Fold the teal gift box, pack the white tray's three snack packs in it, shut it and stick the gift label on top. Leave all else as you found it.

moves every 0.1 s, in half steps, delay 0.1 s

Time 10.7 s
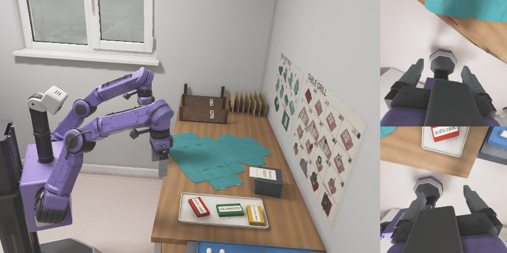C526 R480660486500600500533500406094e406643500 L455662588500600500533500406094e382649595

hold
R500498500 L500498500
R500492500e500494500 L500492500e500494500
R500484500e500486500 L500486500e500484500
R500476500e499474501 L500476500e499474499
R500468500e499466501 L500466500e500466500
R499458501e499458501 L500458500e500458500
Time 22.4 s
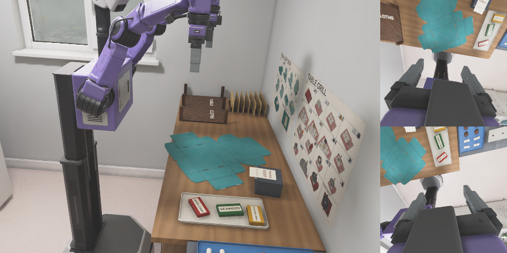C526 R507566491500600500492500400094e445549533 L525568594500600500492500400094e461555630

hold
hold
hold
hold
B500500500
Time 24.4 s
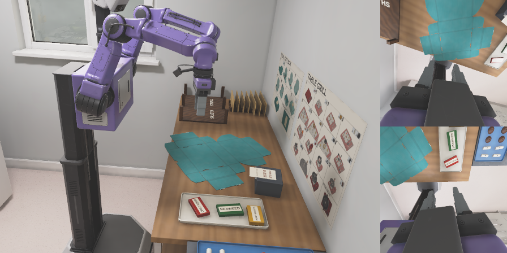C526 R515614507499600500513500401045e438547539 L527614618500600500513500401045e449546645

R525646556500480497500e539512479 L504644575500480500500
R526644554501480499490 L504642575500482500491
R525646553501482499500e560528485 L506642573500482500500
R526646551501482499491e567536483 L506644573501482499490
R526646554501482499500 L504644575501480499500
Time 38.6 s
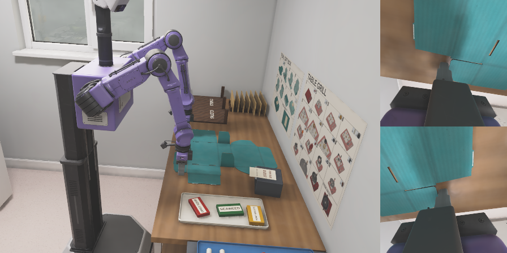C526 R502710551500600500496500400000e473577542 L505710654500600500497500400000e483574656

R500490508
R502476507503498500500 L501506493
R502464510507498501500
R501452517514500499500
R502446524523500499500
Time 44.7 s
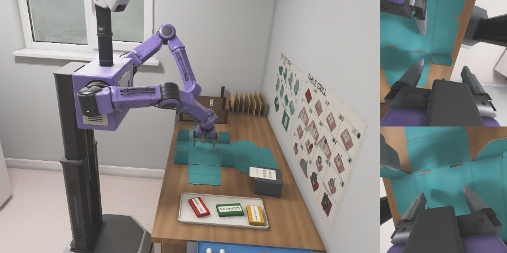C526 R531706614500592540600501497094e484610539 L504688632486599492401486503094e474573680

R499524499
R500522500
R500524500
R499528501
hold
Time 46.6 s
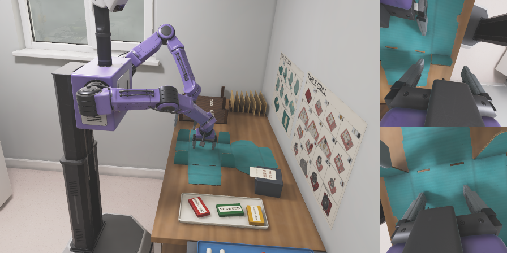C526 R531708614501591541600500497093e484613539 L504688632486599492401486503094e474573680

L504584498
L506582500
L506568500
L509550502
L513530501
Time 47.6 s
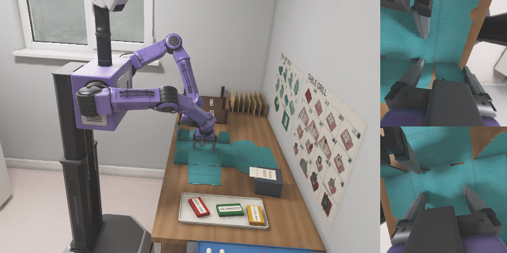C526 R531708614501591541600500497093e484613539 L506704632479598493402480503094e484584675

L537480499500500535500
L541476497500500524500
L548468498498500496500
L555462499499500466500e474456517
L561458502499498439500
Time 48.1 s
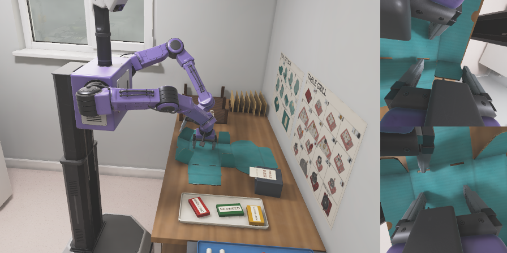C526 R531708614501591541600500497093e484613539 L512699632464593493407464503094e486590674

L562460500499498431500
L564472499499500445500
L564486499499500469500
L566502499
L565512500
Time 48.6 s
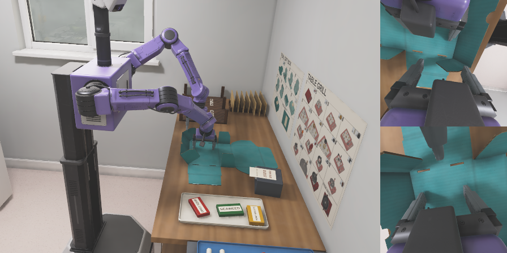C526 R531708614501591541600500497093e484614539 L522691631498600492400498503094e480578676

L561518502
R499526501 L552522502
R500510500 L540520501
R500488500499500501493
R500446500
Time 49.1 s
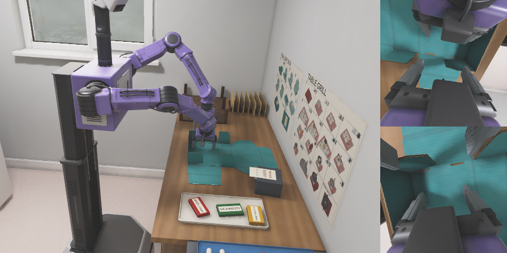C526 R531708614501591541600500497093e484613539 L532693631498600492400498503094e483582674

R496404499500500500490
R481376496499500499500
R457382496496500499492
R423422492492500500500e477396484
R396470489489500503487
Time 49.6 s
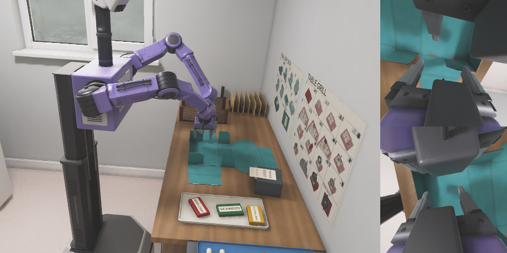C526 R527689613502592540600499497069e483597536 L532693631498600492400499503094e483583674

R398530487489500503500
R419570488492500503488
R453576492
R481560496499498501466
R497534500
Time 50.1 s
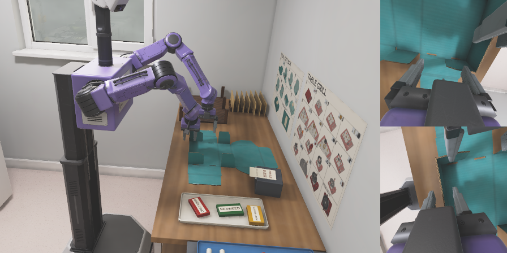C526 R511697611501594534600500497015e480589538 L532693631498600492400499502094e483583674

hold
R500506500 L499508501
R500502500499500499490
hold
hold
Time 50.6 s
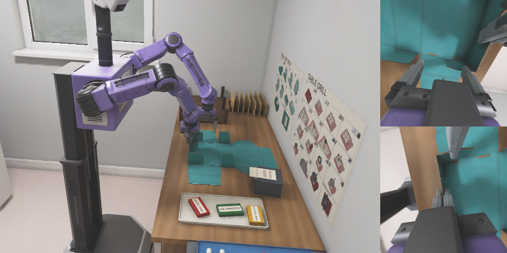C526 R511699611501594534600500497007e480590539 L532693631498600492400499503094e483583674

hold
hold
R500502500499500501500
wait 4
R500504500 L501496501
R501508499 L507484501500502494500
R501512499500502500500 L541470500499502486500
R501514499 L582462497499502477500e501500496
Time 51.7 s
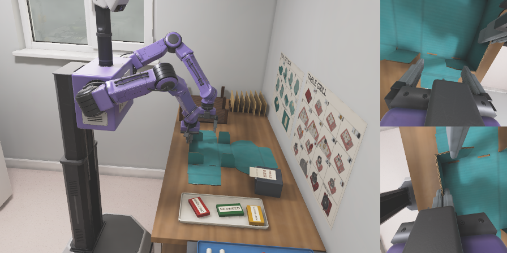C526 R511699611501594534600500497007e480590539 L533692631500600492400500503094e483582674

L616468495499500477500
L629484496499500480500
L622516498
L603548497
L571584497
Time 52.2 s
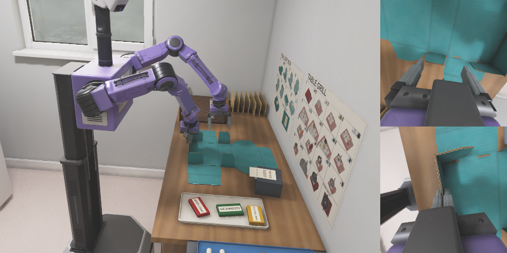C526 R511699611502594534600499496007e480590539 L555688631512599491401512503094e486586670

L540604498500500497500
L514596499
L499570501
L489538500
L483516501
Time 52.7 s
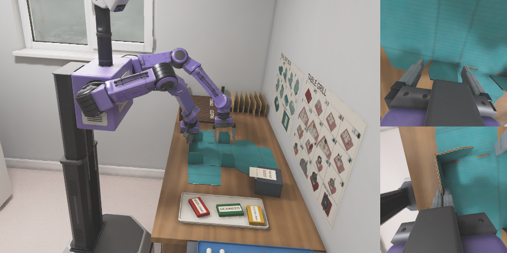C526 R511699611502594534600500496007e480590539 L560705630513599491401514504094e492601664

L483502501500500492500
L483492501499500480500
L482488499500500470500e483434498
L479482499499500463500
L472480498499500466500
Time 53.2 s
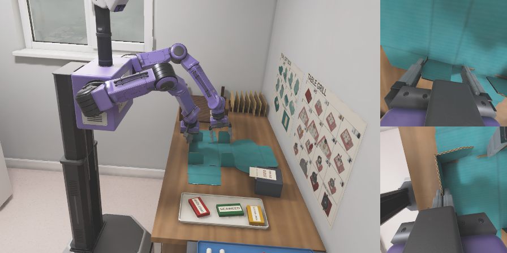C526 R511699611502594534600500496007e480590539 L557704630525596491403525503094e491595665

L465476500499500477500
L459468503500500506500
L452460505501500534500e480494572
L449456505502500559500
L448456504501500569500
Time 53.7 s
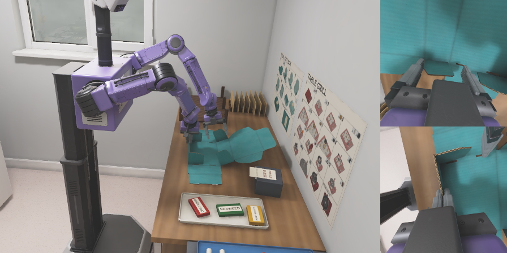C526 R511699611501594534600500497007e480590539 L550697631528596492404528503094e487583662

L446468499499502557500
L445484498
L442500501
L441510502
L445520504
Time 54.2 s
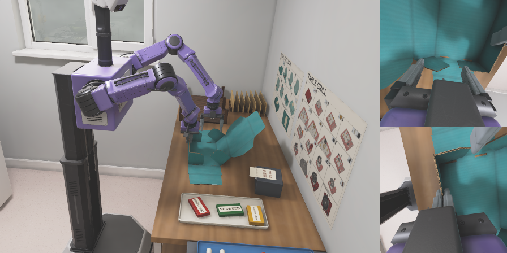C526 R511699611501594534600500497007e480590539 L539690631502600492400502504094e484583672

L452526505499500507494
L468526506493500507500
L483524509490500507500
L495526509490498507500
L502528507493498507492
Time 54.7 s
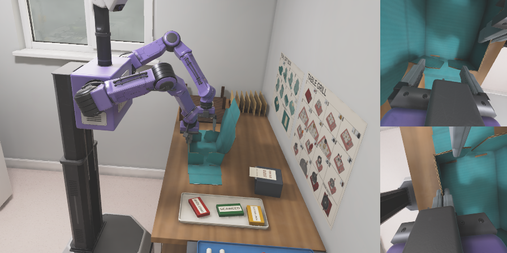C526 R510699611502594534600499497007e480590539 L532691631502599488400503504088e482581675

L502530504
L503530503499500507487
hold
hold
hold
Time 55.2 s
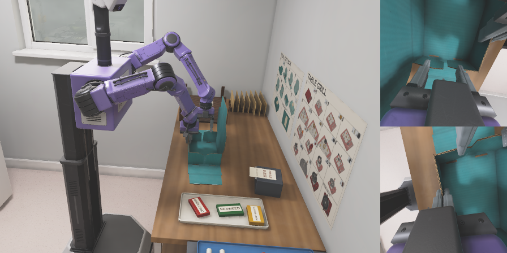C526 R510699611502594534600499497007e480591539 L532693632502599486400502504065e482583677

R507510501500502503510
R507498498500502503513
R509456484
R511416461499504501495
R515414424496524504500
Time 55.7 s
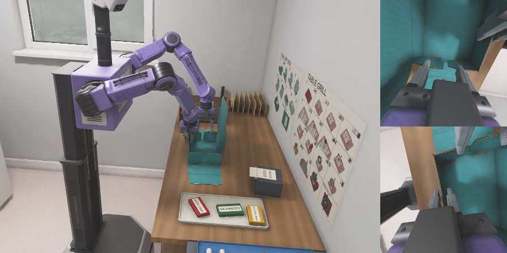C526 R510696610501594534600500497020e480590538 L532693632501599486400502504065e482583677

R521436392492544509495
R527466367488562513500
R531484354486568515500
R531494349486572515500
R531498346486572515492
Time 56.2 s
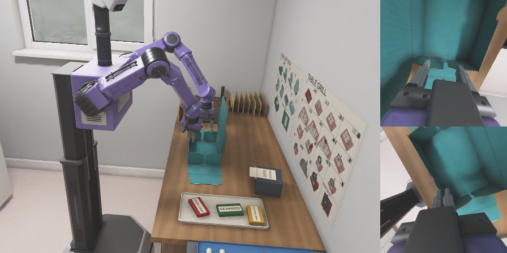C526 R514685583507596526591505459008e472572526 L532693632501599486400502503065e482583677

R533504346486574515500
R536512349486574515500
R544530355486578515500
R548546362485580516500
R551558368484582515500
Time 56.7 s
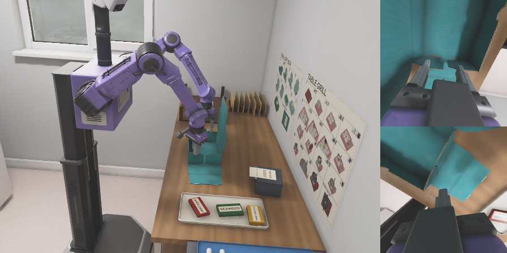C526 R520687556508599515561507421000e470568521 L532693632501599486400502503066e482583677

R554562370482582516500
R556564372484582515500
R552562379485578513500
R539546414489556509500 L507522501502500504500
hold
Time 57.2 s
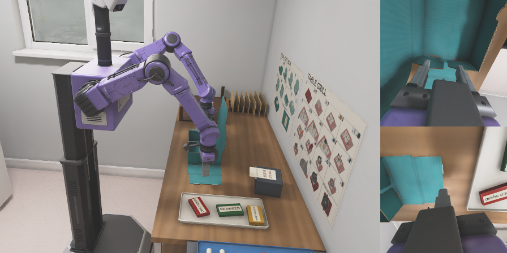C526 R529699530501600502509502400000e476578521 L532693632501599486400502503065e482583677

hold
R507506498499502501500
hold
hold
hold
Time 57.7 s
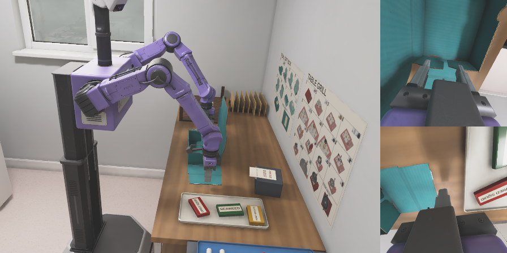C526 R530700526500600500500500400000e478581522 L532693632501599487400502503065e482583676

R509528505
R512550511
R510560512
R508550512
R506534511
R506524514
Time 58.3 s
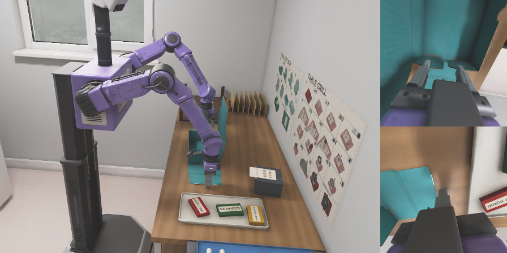C526 R531708528500600500500500400000e481587523 L532693632501599487400502503065e482583676

R505516518500502500500
R504512522
R505504518
R505498515501500501500
R505486510506500503500
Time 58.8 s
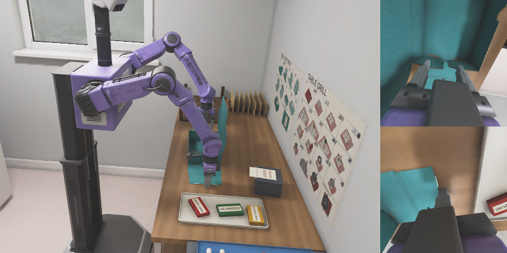C526 R531710531500600500500500400000e481589525 L532693632501599487400502503065e482583676

R505472513513500501500
R506458520516500501500
R507450528518500501500
R507446537520500499500
R506450544521500501500
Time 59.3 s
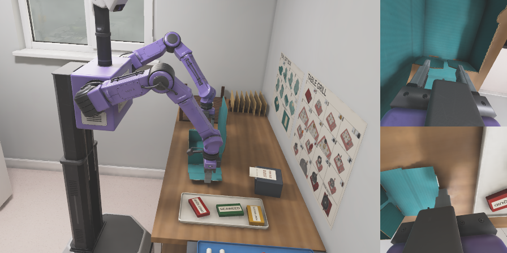C526 R531704532500600506500506400000e479585521 L532693631501599487400502503065e482583676

R506458549
R505470545513498501500
R505486518
R505508483
R504540452499500501500
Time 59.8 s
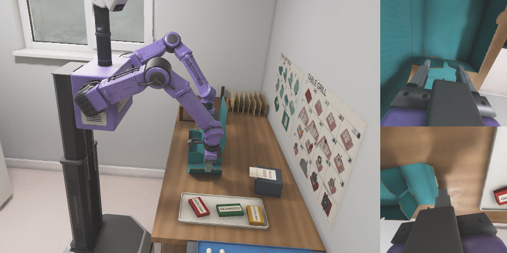C526 R531695539500599516500516401000e477580517 L532693631501599487400501503065e482583676

R505564439494500500500 L502522504
R505574450489500500500
R503568476492500500500
R503546511514500499500
R503522541540502501500
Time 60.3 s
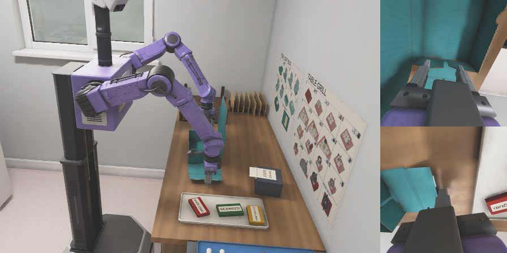C526 R531706530500599513500513401000e480587515 L532693631501599487400501504065e482583676

R505490556558502499500
R504462564562500500500
R504438572550500499500
R505420580530498500500
R505412586507498501500 L502522507
